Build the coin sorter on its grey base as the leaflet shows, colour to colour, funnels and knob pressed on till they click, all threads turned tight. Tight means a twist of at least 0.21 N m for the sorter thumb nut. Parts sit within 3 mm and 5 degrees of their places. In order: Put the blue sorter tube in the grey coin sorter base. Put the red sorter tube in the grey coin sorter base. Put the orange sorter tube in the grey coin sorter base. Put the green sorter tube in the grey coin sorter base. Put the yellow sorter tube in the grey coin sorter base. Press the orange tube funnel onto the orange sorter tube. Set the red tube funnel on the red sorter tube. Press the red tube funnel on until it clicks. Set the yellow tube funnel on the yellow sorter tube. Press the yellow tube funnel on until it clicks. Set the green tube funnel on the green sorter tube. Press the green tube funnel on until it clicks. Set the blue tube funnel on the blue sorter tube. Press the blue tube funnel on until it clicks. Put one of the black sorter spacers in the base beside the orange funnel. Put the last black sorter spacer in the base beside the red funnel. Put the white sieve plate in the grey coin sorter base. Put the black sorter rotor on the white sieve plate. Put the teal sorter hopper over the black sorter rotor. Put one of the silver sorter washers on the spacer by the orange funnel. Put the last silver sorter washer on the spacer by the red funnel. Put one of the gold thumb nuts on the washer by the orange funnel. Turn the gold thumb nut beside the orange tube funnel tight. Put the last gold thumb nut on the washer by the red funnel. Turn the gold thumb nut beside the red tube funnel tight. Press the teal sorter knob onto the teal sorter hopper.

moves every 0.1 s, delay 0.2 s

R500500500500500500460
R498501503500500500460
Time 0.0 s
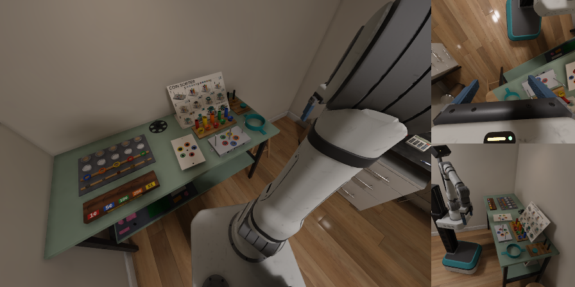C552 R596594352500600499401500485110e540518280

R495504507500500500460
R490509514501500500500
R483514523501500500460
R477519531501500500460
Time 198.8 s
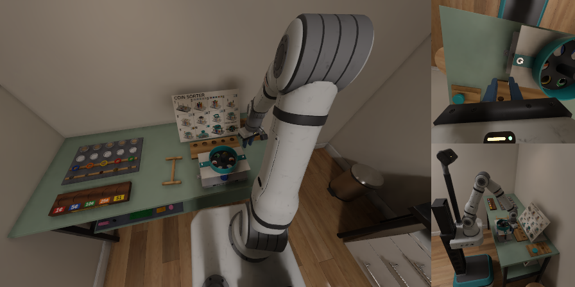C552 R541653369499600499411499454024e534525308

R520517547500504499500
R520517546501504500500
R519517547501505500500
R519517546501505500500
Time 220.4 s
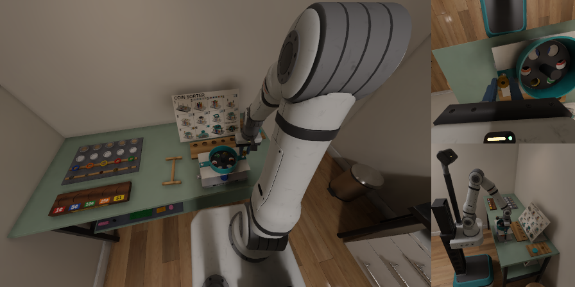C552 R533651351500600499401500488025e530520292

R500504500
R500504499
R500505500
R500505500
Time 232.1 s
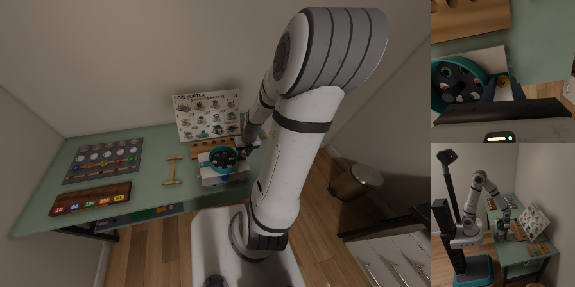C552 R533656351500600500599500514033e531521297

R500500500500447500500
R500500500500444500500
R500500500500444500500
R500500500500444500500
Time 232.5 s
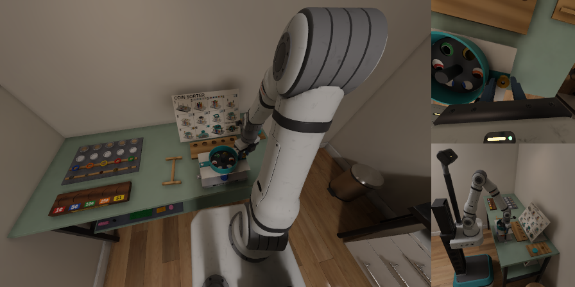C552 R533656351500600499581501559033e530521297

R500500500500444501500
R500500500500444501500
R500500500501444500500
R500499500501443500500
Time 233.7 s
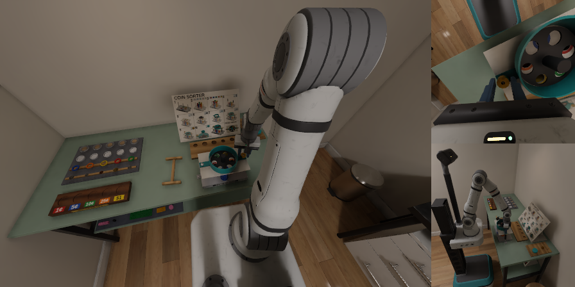C552 R533656351500600499400500501033e530521298

R500500500501444500500
R500499499501444500500
R500500500500443500500
R500500500500443500500
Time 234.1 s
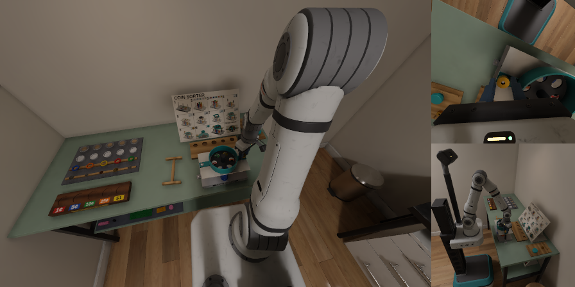C552 R533656351500600500440499420033e531521297

R500500500500444500500
R500499500501444500500
R500500500501444500500
R500500500501444500500
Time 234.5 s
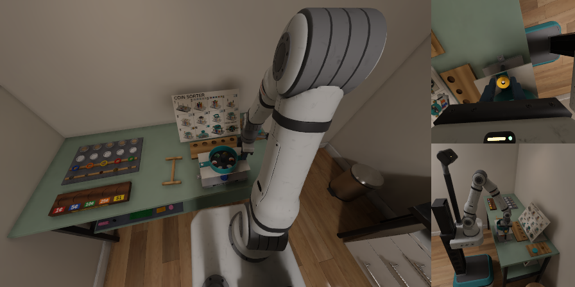C552 R533656351500600499509499400033e531521298

R500500500500444500500
R500500500500445500500
R500500500500462500500
hold
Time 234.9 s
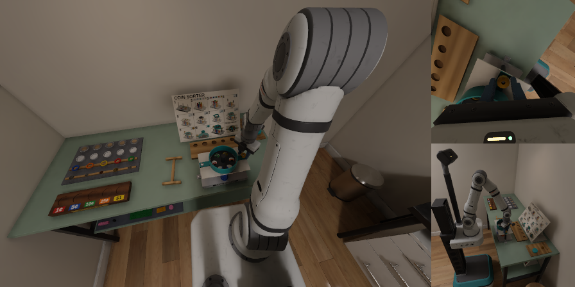C552 R533656351500600499585500448033e530521298

hold
R500500500500500500500
hold
R500500500500500500485
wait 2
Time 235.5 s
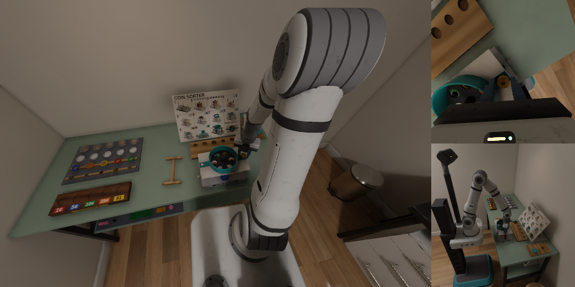C552 R533656351500600499595500469033e530521298

hold
hold
hold
R500499500500502501500
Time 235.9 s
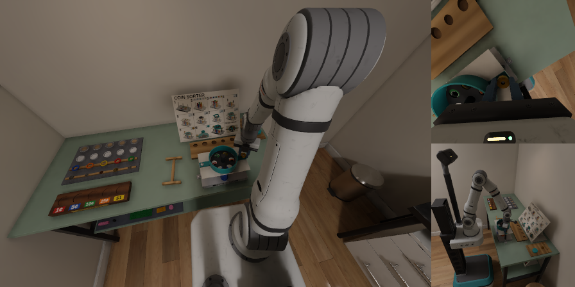C552 R533656351500600499595500469026e530521298

R500500500500519500500
R500500500500540500500
R500500500500552500500
R500500500500556500500
R500500500500556500500
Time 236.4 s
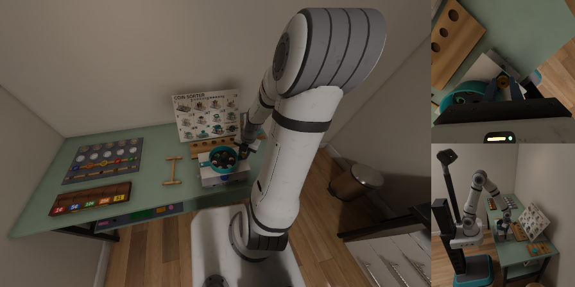C552 R533656351500600499582500443026e531521298

R500500500499556500500
R500500500499556500500
R500500500499556500500
R500500500499556500500
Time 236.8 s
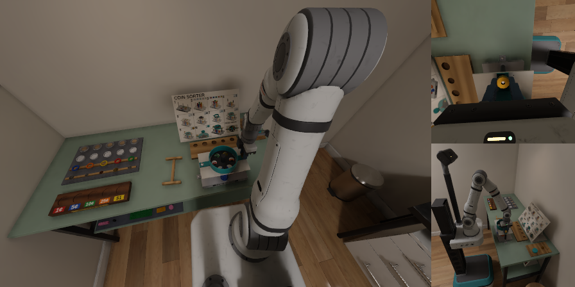C552 R533656351499600499504499400026e531521298

R500500500499557500500
R500500500499557500500
R500500500499556500500
R500500500500556500500
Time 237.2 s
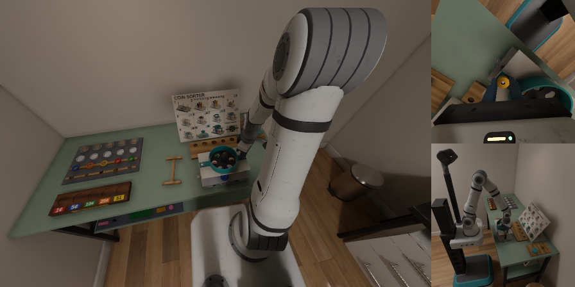C552 R533656351500600500436499423026e531521298

R500500500500556500500
R500500500500556500500
R500500500499556500500
R500500500499556500500
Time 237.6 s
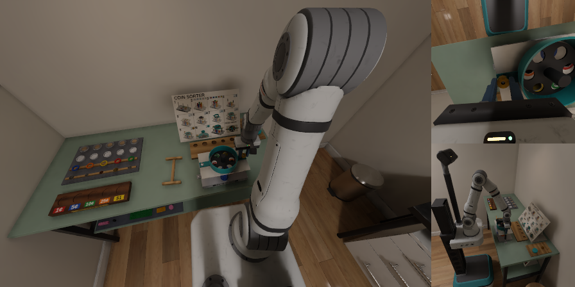C552 R533656351500600500400500506026e530521298

R500500500500556500500
R500500500500556500500
R500500500500557500504
R499500500500557500500
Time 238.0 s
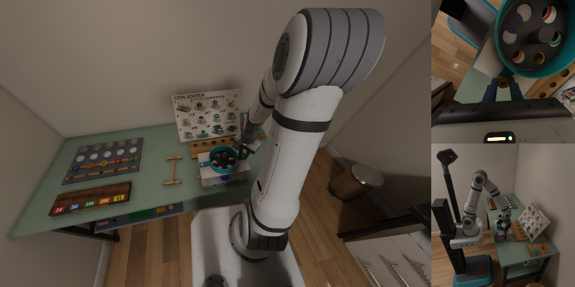C552 R533656351500600499429500571026e531521298

R499500500499556500500
R499500500499556500500
R499500500499556500500
R499500500500556500500
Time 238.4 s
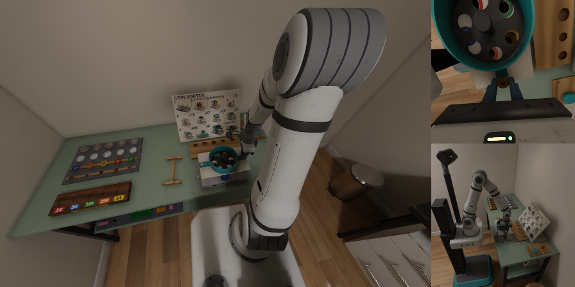C552 R533656351500600499515501599025e530521298

R499500500500556500500
R500500500499556500500
R500500500499555500500
R500500500500538500500
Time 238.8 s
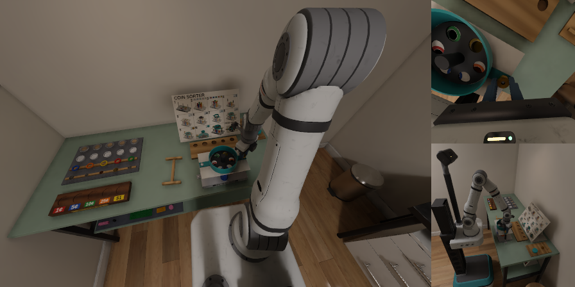C552 R533656351500600500577500564025e530521298

R500500500500516500500
hold
hold
R500500500500500500510
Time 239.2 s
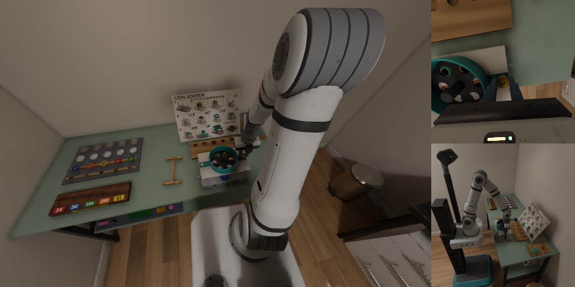C552 R533656351500600499599500515025e530521298

R500500500500500500507
hold
hold
R500499500500498500500
R500499500500481500500
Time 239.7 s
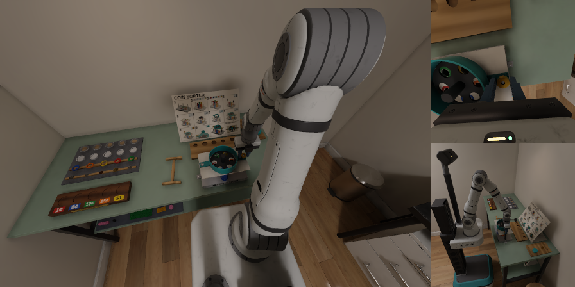C552 R533656351500600499599500514032e531521298

R500500500500459500500
R500500500500447500500
R500500500501444501500
R500500500501444501500
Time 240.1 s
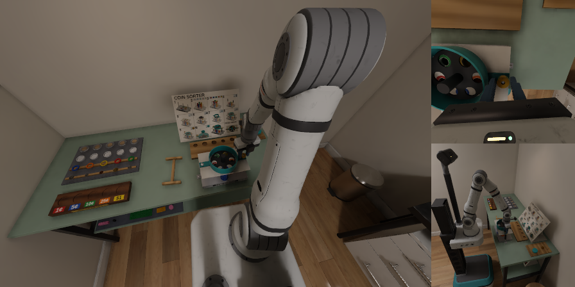C552 R533656351500600499586500551032e530521298

R500500500500444500500
R500500500500444500500
R500500500500444500500
R500500499501444500500
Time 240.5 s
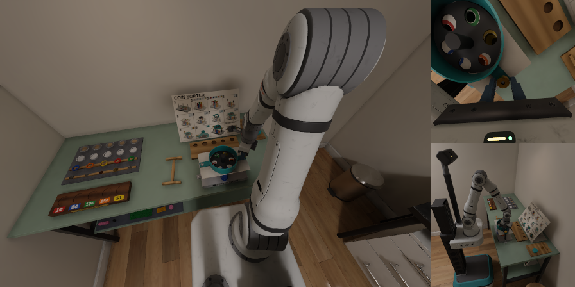C552 R533656351500600499520501598032e531521298

R500500500501444500500
R500499500500444500500
R500499500500443500500
R500500500500443500500
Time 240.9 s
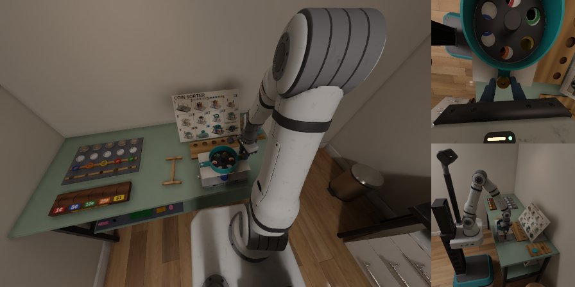C552 R533656351500600500450500587032e531521298

R500500500500444500500
R500500500500444500500
R500500500500444500500
R500500500500444500500
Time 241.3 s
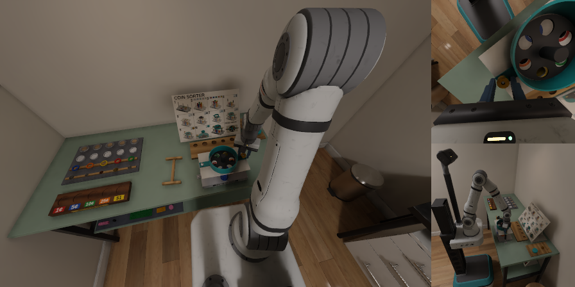C552 R533656351500600499401500511032e530521298

R500500500501444500500
R500500500501444501500
R500500499500444500500
R500500500500444500500
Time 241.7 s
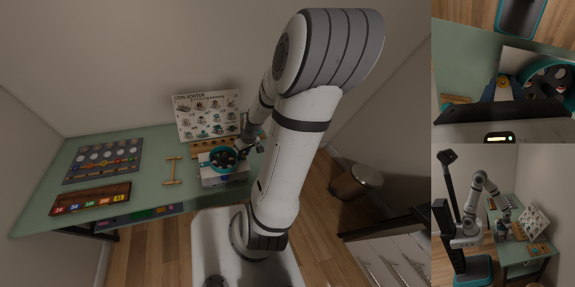C552 R533656351500600499419500442032e530521298

R500500500500444500500
R500499500501444500500
R500499500501443500500
R500500500500443500500
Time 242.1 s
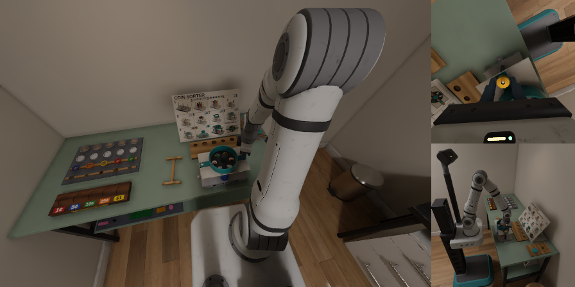C552 R533656351500600499498499400032e530521298

R500500500500444500500
R500500500500444500500
R500500499501445500500
R500500500500463501500
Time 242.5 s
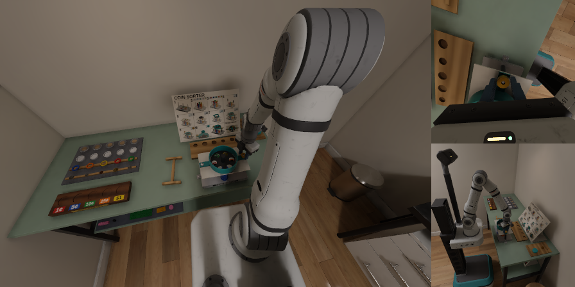C552 R533656351500600499573500432032e530521298

R500500500500485501500
R500500500500497500500
hold
hold
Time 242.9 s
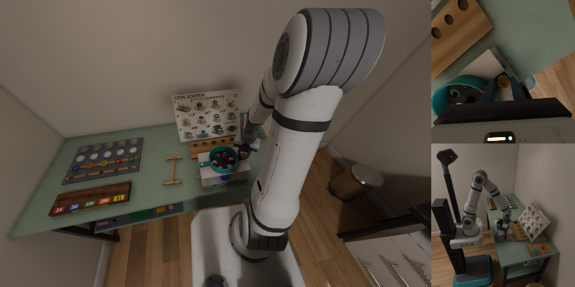C552 R533656351499600499595500470032e531521298

R501500500500500500486
hold
R500500500
hold
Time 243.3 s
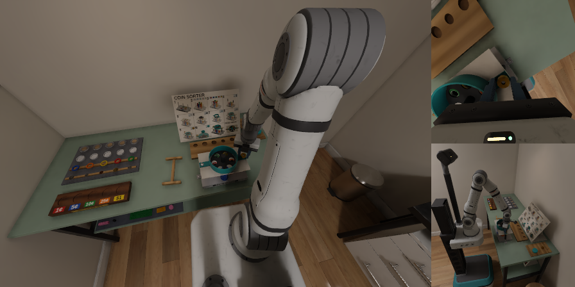C552 R533656351500600499595500470032e530521298

R500499500500502500500
R500500500500518500500
R500500500500538500500
R500500500500549500500
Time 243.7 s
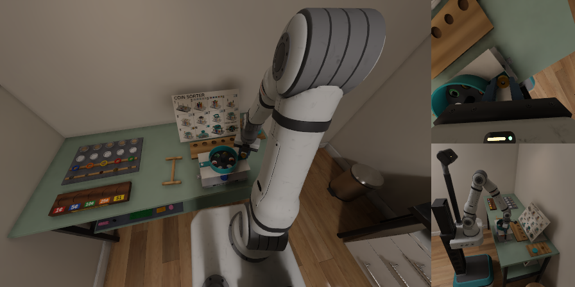C552 R533656351500600499595500469027e530521298

R500500500500552500500
R500500500499553500500
R500500500499553500500
R500500500499552500500
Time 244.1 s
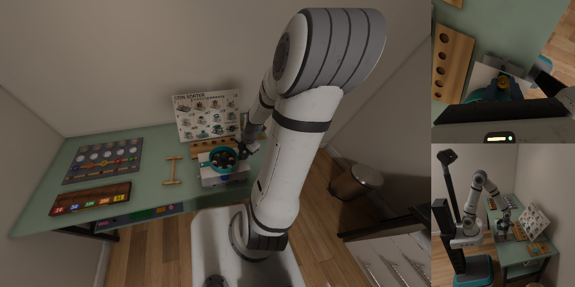C552 R533656351499600500557500418027e531521298

R500500500499552500500
R500500500499553500500
R500500500499553500500
R500500500499552500500
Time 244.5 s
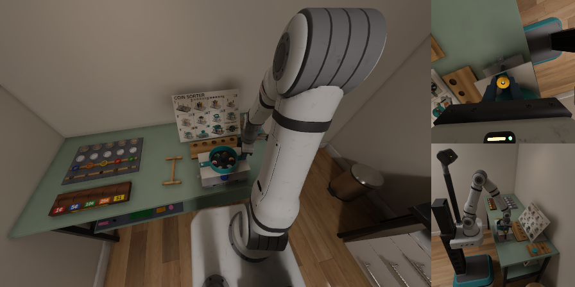C552 R533656351499600500483500401027e531521298

R500500499499552500500
R500500499499553500500
R500500499499553501500
R500500499499553501500
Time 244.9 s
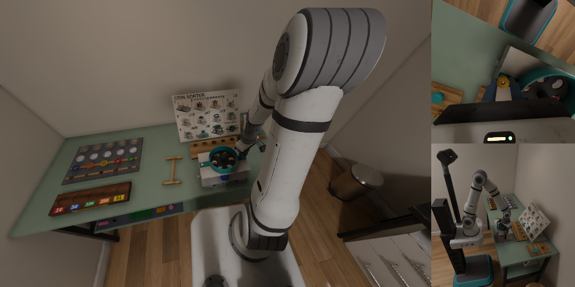C552 R533656351500600500419500442027e530521298

R500500499499553501500
R500500499499552501500
R500500499499552501500
R499500499499553501500
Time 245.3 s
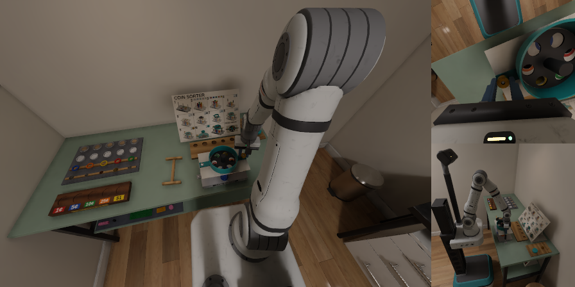C552 R533656351500600500401500516027e530521298

R499500499500553500500
R499500499500553500500
R499500500500553500500
R499500500499553501500
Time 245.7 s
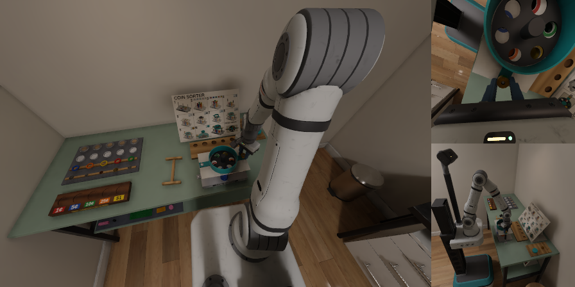C552 R533656351500600500449500586027e530521298

R499500500499552501500
R499500500500552500500
R499500500499553500500
R499500500499553500500
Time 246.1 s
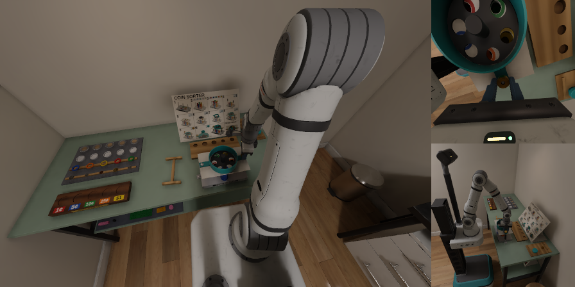C552 R533656351499600500524501597027e530521298

R499500500500552500500
R499500500500552500500
R499500500500551500500
R500500500500535500500
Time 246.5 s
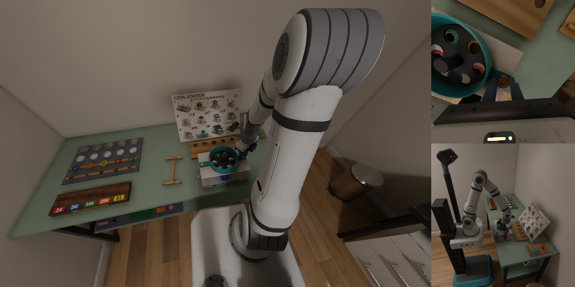C552 R533656351500600499580501560027e530521298

R500500500500515500500
hold
hold
R500500500500500500510
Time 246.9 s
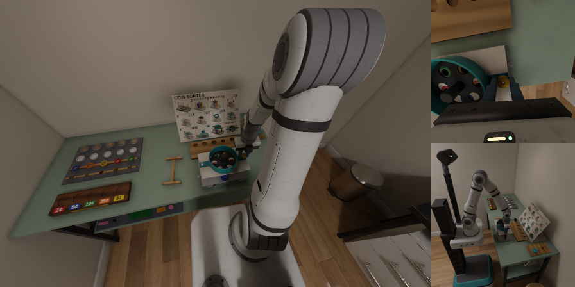C552 R533656351500600500599500514027e531521298

R500500500500500500506
hold
hold
R500499500500498500500
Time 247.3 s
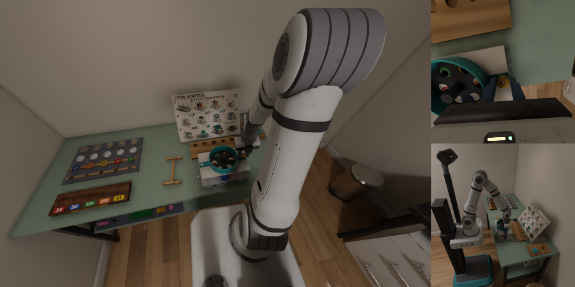C552 R533657351500600500599500513035e531521298

R500499500500481500500
R500500500500459500500
R500500500500447500500
R500500500500445500500
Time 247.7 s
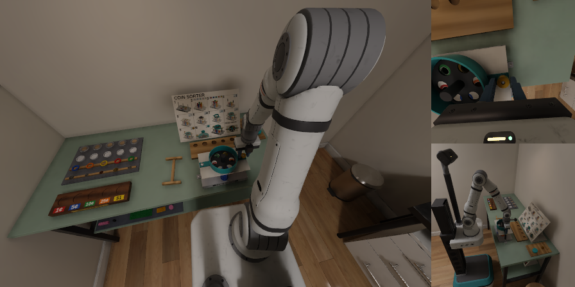C552 R533656351500600500597500524033e530521298

R500500500500444500500
R500500500500444500500
R500500500500444501500
R500499500500444501500
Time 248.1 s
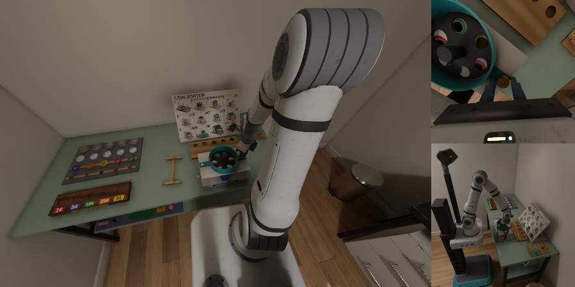C552 R533656351500600499550501587033e530521298

R500500500501444500500
R500500500501444500500
R500500500500444500500
R500499500500444500500
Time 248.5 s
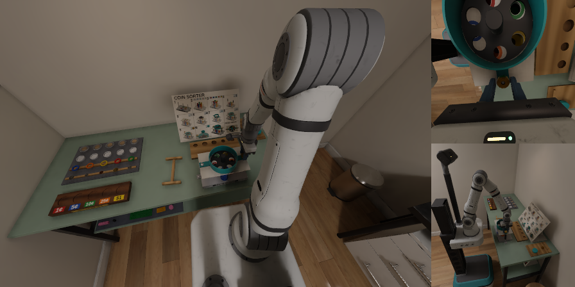C552 R533657351500600500460500592033e530521298

R500500500500444500500
R500500500500444500500
R500500500500444500500
R500500500500444500500
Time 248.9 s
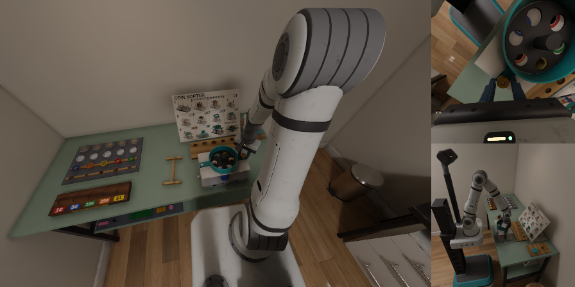C552 R533656351500600499405500533033e531521298

R500500499501444500500
R500500500501444501500
R500499500500444500500
R500500500500444500500
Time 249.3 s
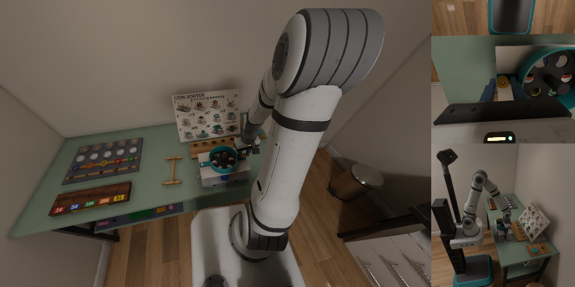C552 R533657351500600500412500452033e531521298

R500500500500444500500
R500500500500444500500
R500500500501444500500
R500500500501444500500
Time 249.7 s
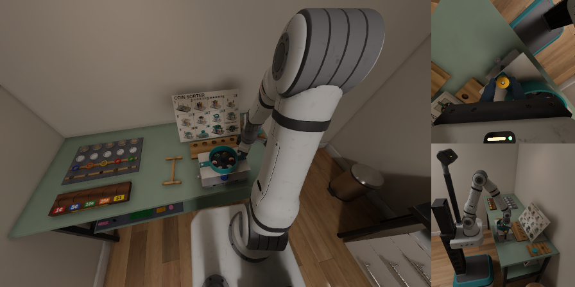C552 R533656351500600499466499406033e531521298

R500499500500444500500
R500499500500446500500
R500500500500463500500
R500500500500484500500
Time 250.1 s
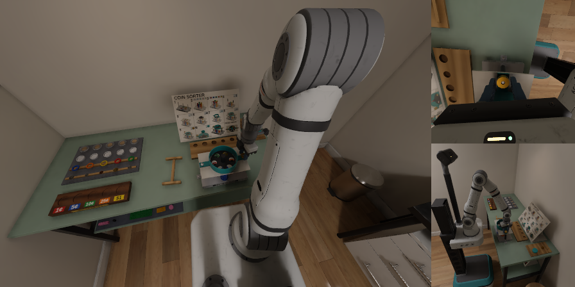C552 R533656351500600499547499412033e530521298

R500500500
hold
R500500500500501500485
hold
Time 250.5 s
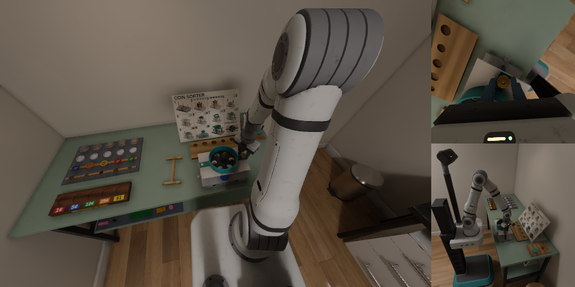C552 R533656351500600499574499432033e530521298

R500500500
hold
hold
hold
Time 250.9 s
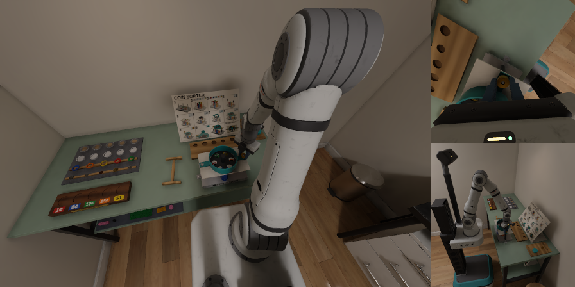C552 R533656351500600499573499432027e530521298

R500500500501501501500
R500500500500517500500
R500500500500538500500
R500500500500550500500
R500500500500553500500
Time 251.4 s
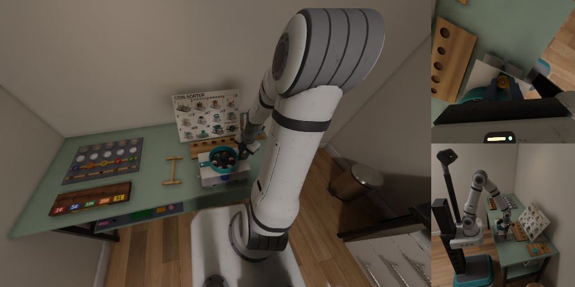C552 R533656351500600499566500425027e531521298

R500500500500553500500
R500500500499553500500
R500500500499553500500
R500500500499553500500
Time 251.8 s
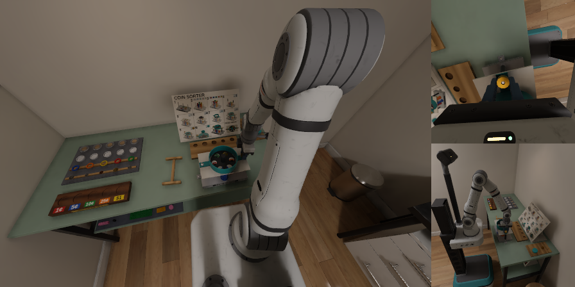C552 R533656351500600500487500401026e531521298

R500500500499552500500
R500500500499552500500
R500500499499553500500
R500500499499553500500
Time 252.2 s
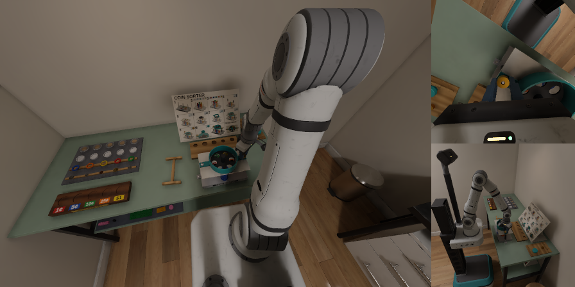C552 R533657351500600500421500439026e530521298

R500500499500553500500
R500500499500553500500
R500500499499553500500
R500500499499553500500
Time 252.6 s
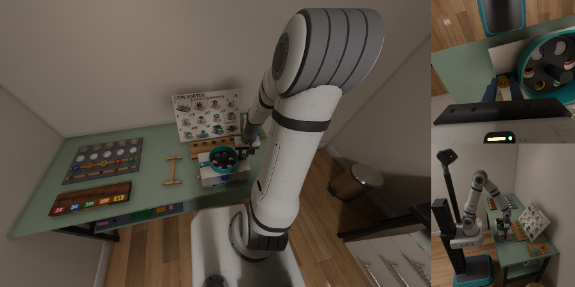C552 R533657351500600500401500513026e530521298

R500500500500553500500
R500500500500553500500
R499500500500553500500
R499500500500552500500
